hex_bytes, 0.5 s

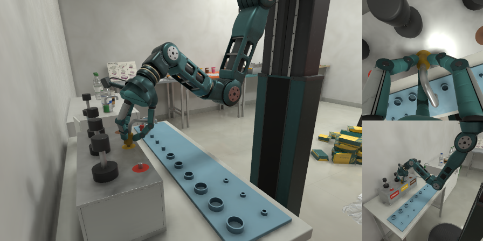R -150 210 532, -33 94 -10, 42 24 88, 18, tips 0 -16 152, 15 9 152, -15 9 152. Base. Camera 376, -1 31 95, 100 4 0

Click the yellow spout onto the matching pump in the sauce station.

8057F984D6446B07DCFA8800800800800800800800800800800800800
